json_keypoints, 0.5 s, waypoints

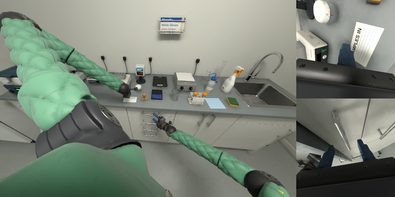R 522 474 43, 1 99 -11, -11 -11 -99, 60. L 441 734 209, 45 46 -77, -55 -54 -64, 0. Camera 113 73 803, 47 57 -68, 77 -64 0
{"right": {"points": [520.1, 355.1, 55.9, 526.3, 478.7, 82.0, 517.5, 470.1, 3.4]}, "left": {"points": [386.6, 679.7, 300.8, 435.6, 729.0, 202.4, 446.5, 739.7, 215.3]}}

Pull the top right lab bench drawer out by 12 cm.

{"right": {"points": [523.8, 397.7, 49.5, 527.8, 519.3, 57.2, 523.2, 514.7, 15.3]}, "left": {"points": [386.6, 679.8, 300.9, 435.5, 729.0, 202.5, 446.4, 739.7, 215.3]}}
